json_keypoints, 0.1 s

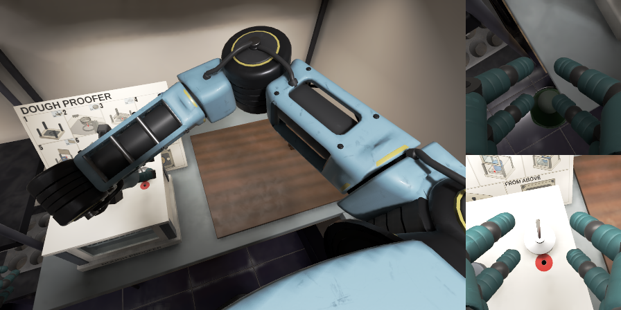R 492 1 243, 63 -32 -71, -45 -89 1, 44, tips 18 -31 131, 19 29 131, -19 29 131, -19 -29 131. L 461 364 90, 36 -33 -87, -71 -70 -3, 16, tips 19 16 131, 19 -16 131, -19 -16 131, -19 16 131. Base. Head -32 52. Camera 118 -37 659, 53 -33 -78, -52 -85 0
{"right": {"points": [416.6, 40.3, 327.5, 506.7, 30.0, 242.7, 478.0, -27.0, 243.1], "thumb": [18.4, -30.6, 131.5], "index": [18.6, 29.5, 131.2], "middle": [-18.6, 29.4, 131.3], "ring": [-18.6, -29.4, 131.4]}, "left": {"points": [418.0, 403.6, 194.1, 448.7, 351.2, 89.1, 474.2, 376.2, 90.1], "thumb": [18.6, 16.2, 130.8], "index": [18.6, -15.7, 131.0], "middle": [-18.6, -16.0, 131.1], "ring": [-18.6, 15.9, 131.1]}, "base": [0.0, 0.0, 0.000], "head": [-0.551, 0.901]}

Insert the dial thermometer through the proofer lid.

{"right": {"points": [431.3, 37.6, 317.2, 524.0, 29.3, 232.6, 487.4, -36.6, 232.5], "thumb": [18.4, -35.8, 131.3], "index": [18.6, 35.8, 131.1], "middle": [-18.6, 36.5, 131.3], "ring": [-18.6, -35.9, 131.2]}, "left": {"points": [417.9, 403.6, 194.1, 448.4, 350.9, 89.0, 474.3, 376.4, 90.1], "thumb": [18.6, 16.5, 130.8], "index": [18.6, -16.3, 131.0], "middle": [-18.6, -15.8, 131.1], "ring": [-18.6, 16.7, 131.1]}, "base": [0.2, -0.2, 0.000], "head": [-0.549, 0.901]}
